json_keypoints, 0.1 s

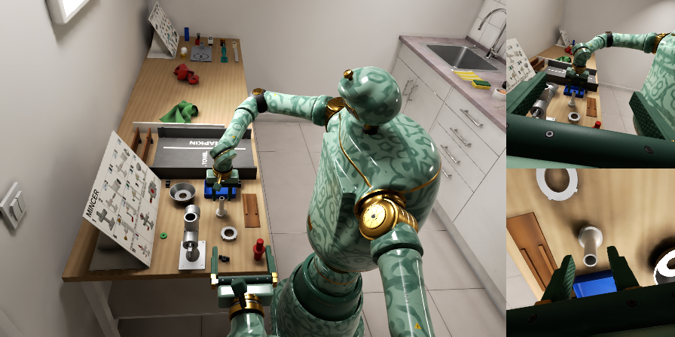R 453 -150 900, 0 -1 -100, 100 6 0, 44. L 397 281 1163, 6 -100 0, -100 -6 0, 110. Base. Camera 439 743 1811, -8 -76 -65, -100 3 8
{"right": {"points": [453.2, -149.5, 1019.9, 421.3, -152.0, 900.0, 484.8, -148.4, 899.9]}, "left": {"points": [389.5, 400.9, 1163.6, 331.8, 277.2, 1163.0, 461.5, 284.9, 1163.6]}, "base": [0.0, 0.0, 0.000]}

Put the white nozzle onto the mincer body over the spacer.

{"right": {"points": [452.3, -149.0, 994.8, 420.5, -151.3, 874.8, 484.0, -147.7, 874.8]}, "left": {"points": [389.5, 400.6, 1163.7, 331.7, 277.0, 1163.1, 461.5, 284.7, 1163.7]}, "base": [0.0, 0.1, 0.000]}
